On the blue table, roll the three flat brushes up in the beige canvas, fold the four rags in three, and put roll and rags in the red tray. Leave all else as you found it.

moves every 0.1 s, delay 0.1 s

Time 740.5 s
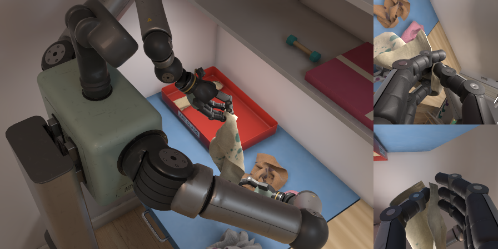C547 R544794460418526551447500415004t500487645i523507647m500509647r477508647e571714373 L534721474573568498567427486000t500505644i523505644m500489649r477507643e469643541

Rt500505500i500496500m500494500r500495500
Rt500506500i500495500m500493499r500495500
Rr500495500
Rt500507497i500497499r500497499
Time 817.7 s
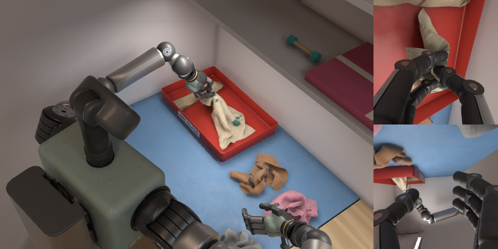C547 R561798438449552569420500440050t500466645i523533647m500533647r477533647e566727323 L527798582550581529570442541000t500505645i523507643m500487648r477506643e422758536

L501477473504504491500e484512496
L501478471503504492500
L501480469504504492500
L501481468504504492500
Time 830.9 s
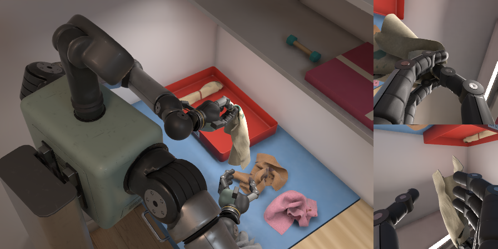C547 R548777453529525592405500531050t500466645i523533647m500533647r477533647e548726321 L536726482565537566526407527000t500504645i523507643m500487648r477506643e455722521

hold
hold
hold
hold
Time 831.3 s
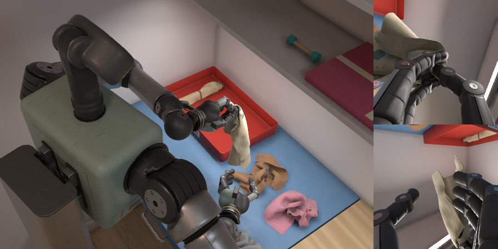C547 R548777453529525592405500531050t500466645i523533647m500533647r477533647e548726321 L536726483565537566526407527000t500504645i523507643m500487648r477506643e455722521

hold
hold
hold
hold
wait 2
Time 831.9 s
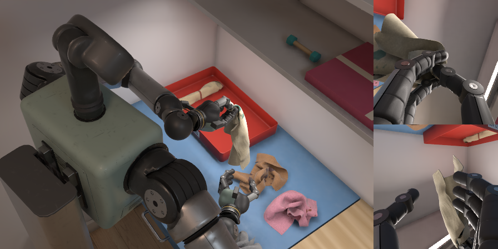C547 R548777453529525592405500531050t500466645i523533647m500533647r477533647e548726321 L536726483565537566526407527000t500504645i523507643m500487648r477506643e455722521

hold
hold
R498499504500501499500t500502500i500498500m500498500r500498500
R498499508500503499500i500499500m500499500r500499500
R498500513501504499500t500507498i500496499m500497499r500497499
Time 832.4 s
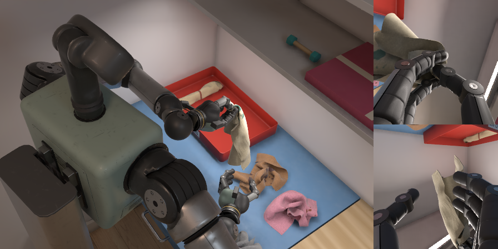C547 R548777454531525592405500532048t500466645i523533647m500533647r477532647e546729322 L536726482565537566526407527000t500504645i523507643m500487648r477506643e455722521

R498500516502505499500t500503500i500497500m500497500r500497500
R500501517502506499500t500504499i500497500
R501501517501506499500t500509498i500495499m500495499r500495499
R503501516501505499500t500501500i500499500m500499500r500499500
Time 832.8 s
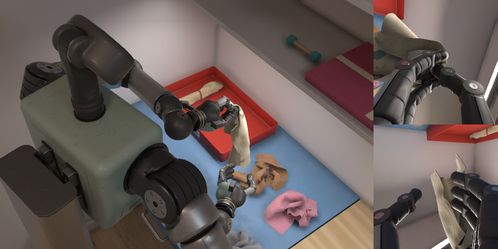C547 R548777461538522590408500539041t500471644i523529647m500530647r477530646e540740328 L536726483565537566526407527000t500504645i523507643m500487648r477506643e455722521

R504501515501504500500t500497501
R506503515
R507503514
R506502511i500501500
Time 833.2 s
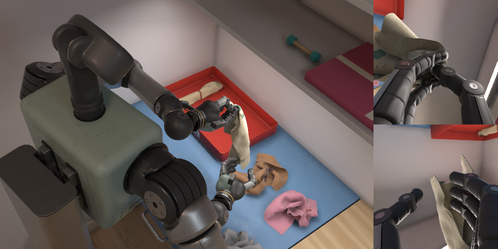C547 R551778468542521588410500543040t500470645i523528647m500529646r477529646e538746333 L536726483565537566526407527000t500504645i523507643m500487648r477506643e455722521

R504501508
hold
hold
hold
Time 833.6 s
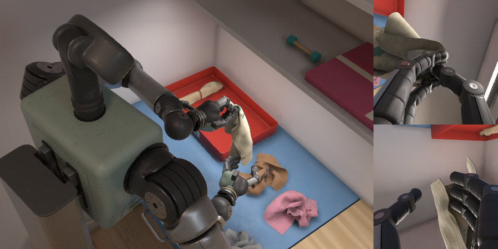C547 R553779471542522588410500543041t500470645i523529647m500529646r477529646e538747335 L536726483565537566526407527000t500504645i523507643m500487648r477506643e455722521

R499499500
hold
hold
hold
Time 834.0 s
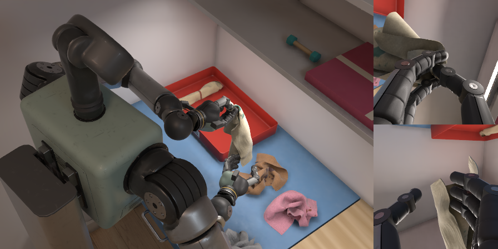C547 R553779471542522588410500543041t500470645i523529647m500529646r477529646e538746335 L536725482565537566526407527000t500504645i523507643m500487648r477506643e455722521

hold
hold
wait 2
R500500504t500504500i500497500m500497500r500497500
R502501508t500505500i500495500m500495500r500495500
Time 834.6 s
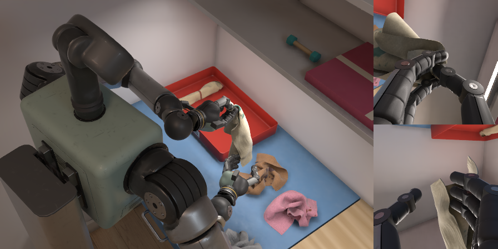C547 R553779471542522588410500543041t500470645i523529647m500529646r477529646e538747336 L536726482565537566526407527000t500504645i523507643m500487648r477506643e455722521

R503502509t500505500
R503502508t500505500i500495500m500495500r500496500
R501501505t500505500i500495500m500495500r500496500e504501506
Rt500505500i500495500m500495500r500496500
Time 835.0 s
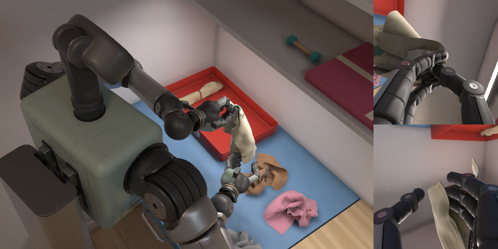C547 R554780475542522588410500543030t500475645i523523647m500523646r477523646e539748339 L536726483565537566526407527000t500504645i523507643m500487648r477506643e455722521

Rt500505500i500495500m500495500r500496500
Rt500505500i500495500m500495500r500496500
Rt500505500i500495500m500495500r500496500
R499499500t500505500i500495500m500495500r500496500
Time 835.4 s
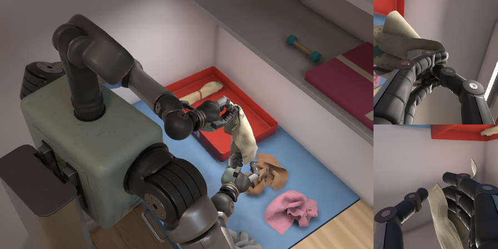C547 R554780475542522588410500543018t500481645i523517647m500517646r477519646e539748339 L536726482565537566526407527000t500504645i523507643m500487648r477506643e455722521

Rt500505500i500495500m500495500r500496500
Rt500505500i500495500m500495500r500496500
Rt500505500i500495500m500495500r500496500
Rt500505500i500495500m500495500r500496500
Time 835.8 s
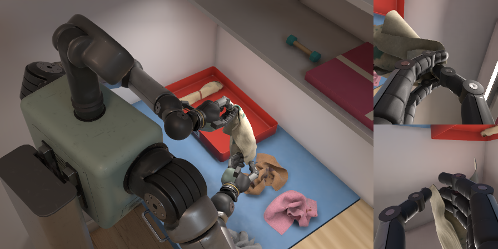C547 R555780475542522588410500543007t500486645i523512647m500511647r477514646e539748339 L536726483565537566526407527000t500504645i523507643m500487648r477506643e455722521

Rt500505500i500495500m500495500r500496500
Rt500505500i500495500m500495500r500495500
Rt500505500i500495500m500495500r500495500
Rt500506499i500495500m500494499r500495500
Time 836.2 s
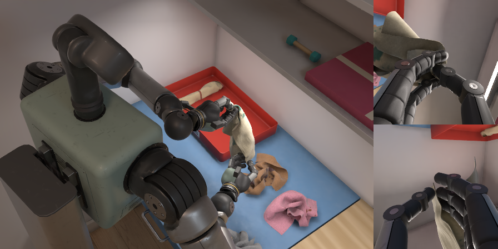C547 R555780475542522588410500543000t500490646i523506647m500508647r477509646e539748339 L536726483565537566526407527000t500504645i523507643m500487648r477506643e455722521

Rt500507499i500495500m500492499r500495500
Rt500502499m500497499r500495500
Rm500497498r500495500
Rt500508497i500498499m500493497r500498499
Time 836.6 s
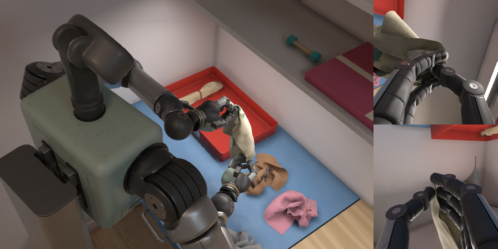C547 R555780475542522588410500543000t500490647i523501647m500508649r477504647e539748339 L536726483565537566526407527000t500504645i523507643m500487648r477506643e455722521

Rt500514494i500495498m500490496r500497498
Rt500519491i500493496m500487495r500494496
hold
Rt500518491m500486494
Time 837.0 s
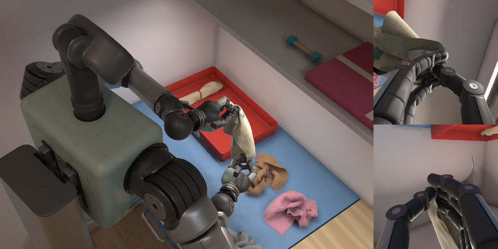C547 R555780475542522588410500543000t500492646i523495644m500509649r477501645e539748339 L536726483565537566526407527000t500504645i523507643m500487648r477506643e455722521

hold
Rm500485494
hold
hold
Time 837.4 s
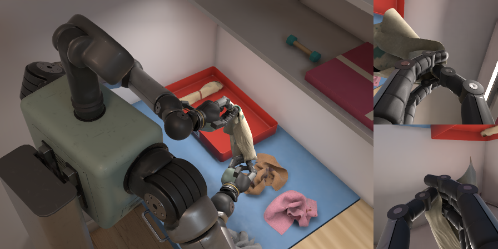C547 R555780475542522588410500543000t500494645i523494643m500509649r477500644e539748339 L536726483565537566526407527000t500504645i523507643m500487648r477506643e455722521

hold
hold
hold
hold
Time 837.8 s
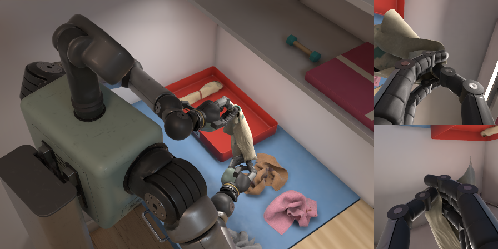C547 R555780475542522588410500543000t500494645i523494643m500509649r477500644e539748339 L536726483565537566526407527000t500504645i523507643m500487648r477506643e455722521

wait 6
Rt500508494i500504500m500496498r500504500
Rt500509494m500494497
Ri500504500r500504500
Rt500510493i500504500m500492497r500505500
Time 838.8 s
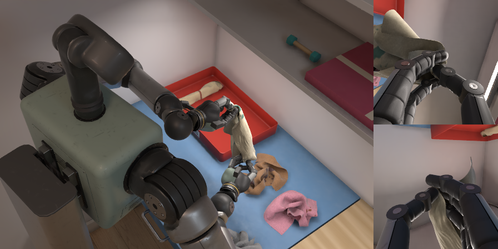C547 R555780475542522588410500543000t500496644i523497643m500511649r477503644e539748339 L536726483565537566526407527000t500504645i523507643m500487648r477506643e455722521

Ri500504500r500505500
Rt500510493i500505501r500506501
Ri500506502r500507502
Ri500506502r500507502
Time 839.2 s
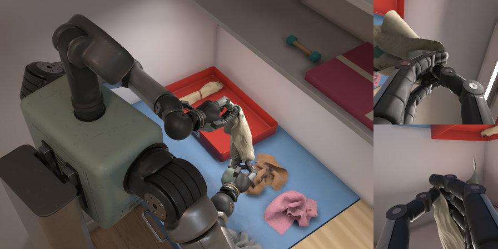C547 R555780475542522588410500543000t500498641i523502643m500512649r477510645e539748339 L536726483565537566526407527000t500504645i523507643m500487648r477506643e455722521

Rt500508495i500506502r500507502
Ri500506501r500506501
Ri500506501
Ri500506501
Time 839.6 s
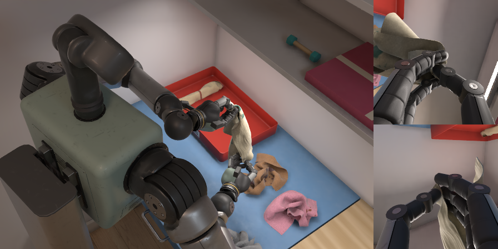C547 R555780475542522588410500543000t500499640i523509645m500512649r477517647e539748339 L536726483565537566526407527000t500504645i523507643m500487648r477506643e455722521

Ri500506501
Ri500506501
Ri500505501
hold
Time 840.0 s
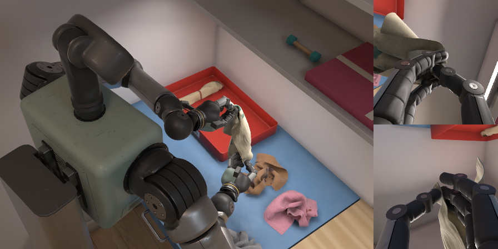C547 R555780475542522588410500543000t500499640i523515646m500512649r477518647e539748339 L536726483565537566526407527000t500504645i523507643m500487648r477506643e455722521

hold
Rm500491497
hold
R499498499500500499500 L498500500
R499495498498499497500 L496500502500502500500
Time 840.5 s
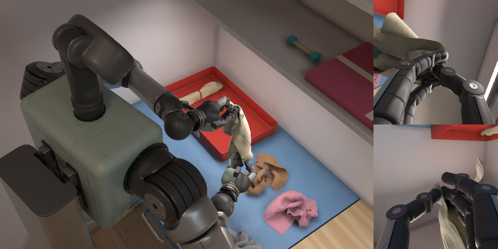C547 R555780475542521588410501543000t500499640i523517647m500512649r477518647e539748339 L536726483565537566526407527000t500504645i523507643m500487648r477506643e455722521

R500492496495498495500 L495501504500505500500
R501487495491498493500 L494502507500507500500
R502485494489497492500 L493502509500509500500
R502483493489497491500 L493503510500509500500
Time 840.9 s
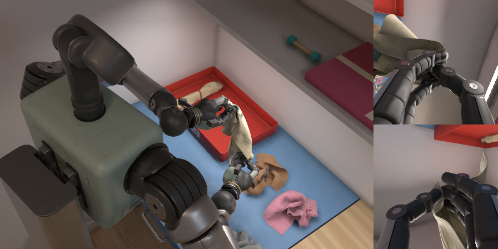C547 R555776473542526587409512540000t500500640i523518647m500512649r477518647e542745337 L535727484570537561528407525000t500504645i523507643m500487648r477506643e450722524

R503483493489497490500 L493503510500509499500
R503483493489497490500 L494503509500510499500
R503484493489497491500 L494502509500510500500
R502484493489497491500 L493503509500509500500e470489515
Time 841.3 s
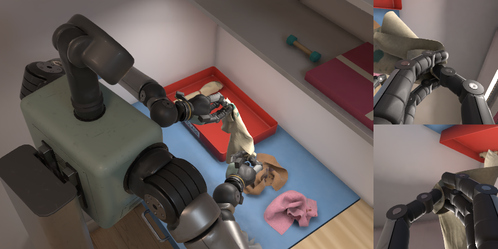C547 R557769469542535583411533531000t500500640i523518647m500513649r477518647e548738335 L532728489579537549532407519000t500504645i523507643m500487648r477506643e434719533

R502484493489497491500 L493503509500509500500e471485515
R502484492489497491500 L494503510500509500500
R502485493490497492500m500491497 L494502509500509500500
R502487495492498493500 L495501507500507500500
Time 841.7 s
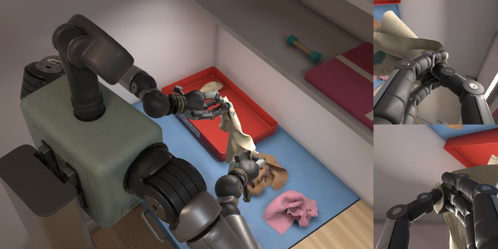C547 R559763466544542579415549520000t500500640i523518647m500513649r477518647e553733334 L530730493585537538534407515000t500504645i523507643m500487648r477506643e422711539

R501491496495499495500 L496501504500505500500e492472510
L498501502e498478507
R499498499499500499500 L499500501
hold
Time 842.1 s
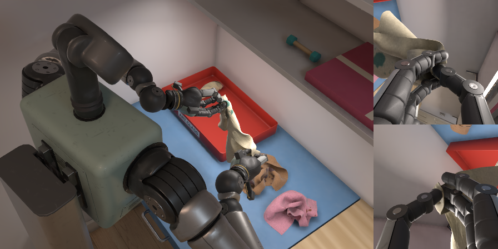C547 R560761465545544577418554517000t500500640i523518647m500513649r477518647e554732334 L530730494586537534535407513000t500504645i523507643m500487648r477506643e420703542

hold
hold
hold
L499499499
L499499498
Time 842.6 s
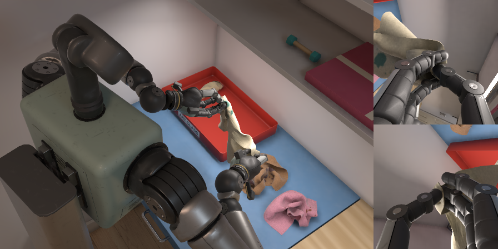C547 R560761465545544577418554517000t500500640i523518647m500513649r477518647e554733334 L529730494586537534535407513000t500504645i523507643m500487648r477506643e420703541

hold
hold
hold
hold
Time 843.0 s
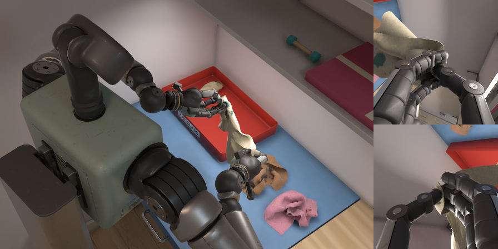C547 R560761465545544577418554517000t500500640i523518647m500513649r477518647e554733334 L530730494586537534535407513000t500504645i523507643m500487648r477506643e420703541

hold
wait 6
Rt500497502
Rt500492505
Rt500492504
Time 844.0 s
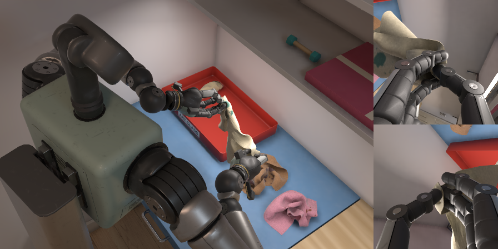C547 R560761465545544577418554517000t500498641i523518647m500512649r477518647e554733334 L530730494586537534535407513000t500504645i523507643m500487648r477506643e421703541

Rm500491497
hold
Rm500493497
hold
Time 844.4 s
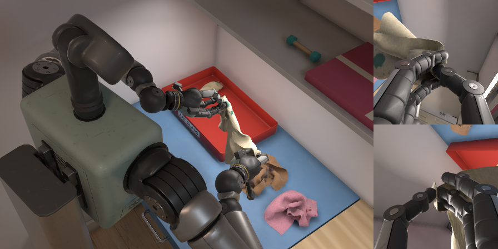C547 R560761465545544577418554517000t500492644i523518647m500508648r477518647e554733334 L530730494586537534535407513000t500504645i523507643m500487648r477506643e421703541

hold
hold
hold
hold
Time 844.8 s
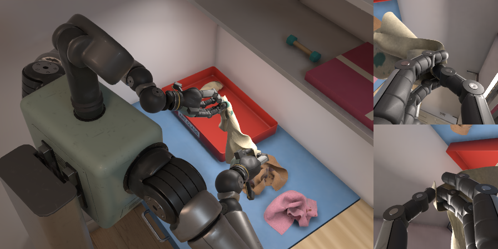C547 R560761465545544577418554517000t500491644i523518647m500508648r477518647e554733334 L530730494586537534535407513000t500504645i523507643m500487648r477506643e420703541

hold
hold
hold
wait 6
R498496501497499499500 L498502501500501500500
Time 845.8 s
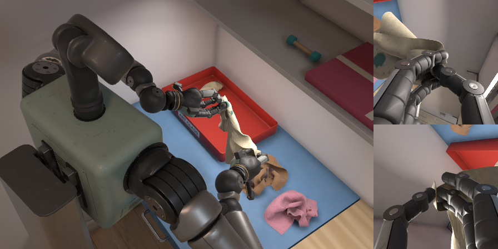C547 R560761465545544577418554517000t500491644i523518647m500508648r477518647e554733334 L530730494586537534535407513000t500504645i523507643m500487648r477506643e421703541

R497491502494499497500 L496506502499501501500
R497486504491498494500 L495509504499502502500e494485504
R495484506489498493500 L494513505499503503500e493481504
R495482506488498493500e508508524 L493513506499504503500e490482504
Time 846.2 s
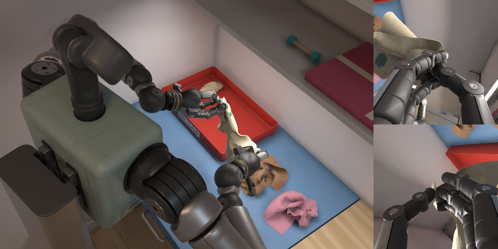C547 R559756467547549574421561509000t500491644i523518647m500508648r477518647e555735340 L528734495586540531537408513000t500504645i523507643m500487648r477506643e419695543

R494482506487498493500e516500528 L493514506499504503500e487490503
R495482505487498492500e515500530 L493514505499503503500e487497501
R494483506487497492500e507508531 L493513505499503503500r500501500
R493484506487497493500e502512533 L493513504499504503500
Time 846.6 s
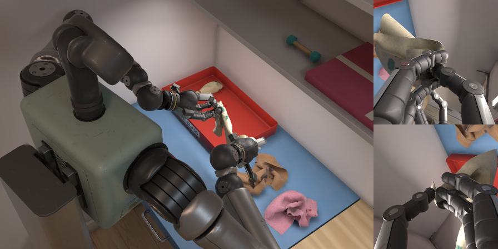C547 R558749469551557565429570494000t500491644i523518647m500508648r477518647e561736352 L526740497586544527542410513000t500504645i523507643m500487648r477506643e413693544

R493483505487498493500e502511535 L493514505499504503500
R495482505487498492500e503510536 L493514505499503503500
R496482506487498492500 L493514505499503503500
R495483506488498493500 L494513505500503503500
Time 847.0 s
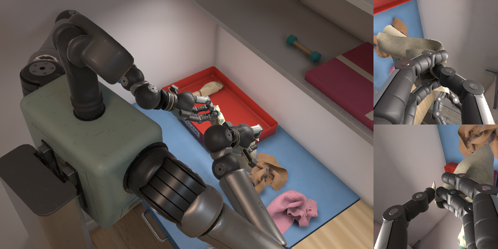C547 R556742472556562556439576477000t500491644i523518647m500508648r477518647e562739367 L523746499585549521547413512000t500504645i523507643m500487648r477507644e408693544

R495484505488498493500 L494513505500503503500
R496486504490498494500 L495511503499503503500
R497490502493499496500 L496507502499502502500
R498494500496500498500 L497503500500501501500
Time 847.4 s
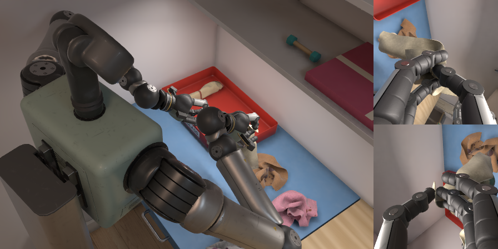C547 R554735474560564547447577463000t500491644i523518647m500508648r477518647e562740380 L521752502583552517551415511000t500504645i523507643m500487648r477507644e404693544

hold
hold
R500500499
hold
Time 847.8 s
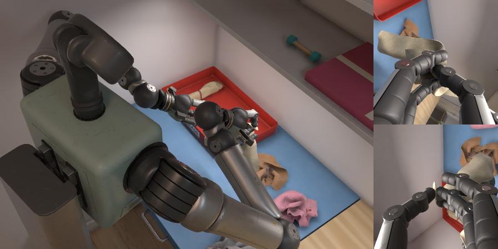C547 R554735474561565545448576461000t500491644i523518647m500508648r477518647e562740381 L521752502583553517552415511000t500504645i523507643m500487648r477507644e404693543

hold
hold
R500500498
hold
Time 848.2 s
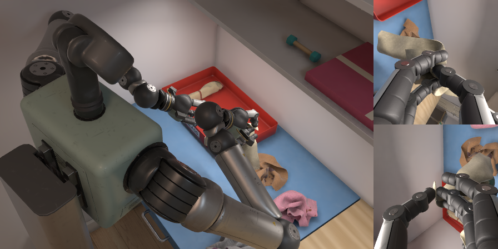C547 R554735474561565545448576462000t500491644i523518647m500508648r477518647e562740381 L521752502583553517552415511000t500504645i523507643m500487648r477507644e404693543

hold
hold
hold
hold
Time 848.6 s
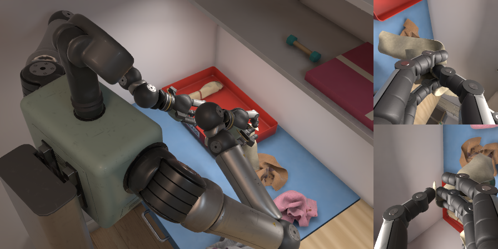C547 R554735474561565545448576462000t500491644i523518647m500508648r477518647e562740381 L521752502583553517552415511000t500504645i523507643m500487648r477507644e404693543

hold
Lt500487493i500499500m500514495r500500499
Lt500499497i500488503m500504497r500489502
Lt500519501i500469505m500488499r500470505
Lt500530501i500467504m500481499r500467504
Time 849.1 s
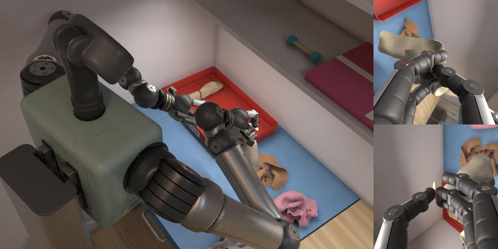C547 R554735474561565545448576462000t500491644i523518647m500508648r477518647e562740381 L521752502583553517552415511001t500505644i523501644m500486648r477501644e404693543

Lt500530501i500469501m500479499r500469501
Li500481499m500486499
hold
hold
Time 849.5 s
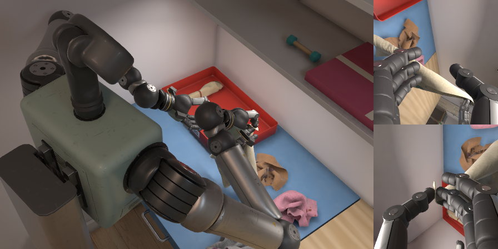C547 R554735474561565545448576462000t500491644i523518647m500508648r477518647e562740381 L521752502583553517552415511051t500534645i523467647m500466647r477467647e404693543

hold
hold
hold
hold
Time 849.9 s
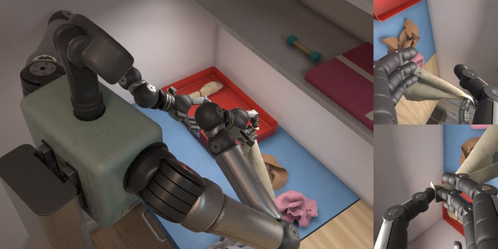C547 R554735474561565545448576462000t500491644i523518647m500508648r477518647e562740381 L521752502583553517552415511055t500537645i523465647m500464646r477465647e404693543

hold
hold
hold
hold
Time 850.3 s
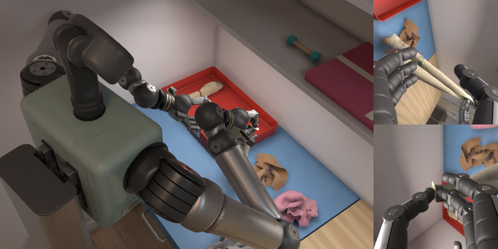C547 R554735474561565545448576462000t500491644i523518647m500508648r477518647e562740381 L521752502583553517552415511055t500537645i523465647m500464646r477465647e404693543

hold
hold
hold
L498502497498499499500
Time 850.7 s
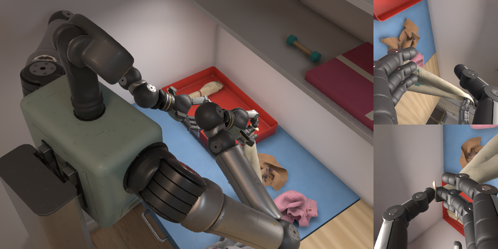C547 R554735474561565545448576462000t500491644i523518647m500508648r477518647e562740381 L521752502583553517552415511055t500537645i523465647m500464646r477465647e404693543

L497505494495497498500
R499499499 L495509490492496497500
L494511488490495496500
L493512487489494496500
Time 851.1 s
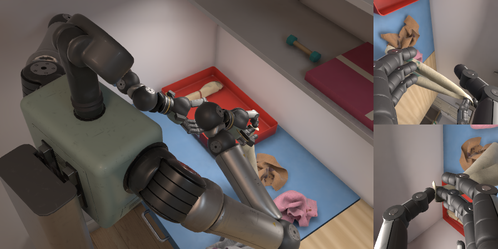C547 R554735474561565545448576462000t500491644i523518647m500508648r477518647e562740381 L520755499584552516548415521055t500537645i523465647m500464646r477465647e402699542

L493512487489494496500
L493512487489494496500
L493512488490494496500
L494510489492496496500
